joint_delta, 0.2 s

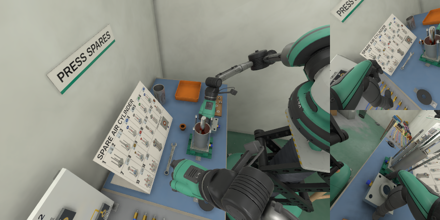R joints 41 48 -53 112 78 -64 -39, 398 -80 26, 0 0 -100, 9 100 0, 96, tips 15 -12 123, 23 104 125, 6 106 125, -10 41 66, -22 39 59. L joints 66 93 -46 122 95 -64 6, 439 322 266, 1 0 -100, -91 42 -1, 32, tips 16 -15 108, 16 -79 108, 6 -43 74, -10 -40 66, -21 -39 59. Torso joints 262. Base. Camera 426 465 729, 25 -63 -74, -96 -26 -10

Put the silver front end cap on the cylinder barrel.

R498500500498499502497500t500500500i500501500m500500500r500500499l500500500 Lt500500500i500500500m500500500r500500500l500500500 B500500500
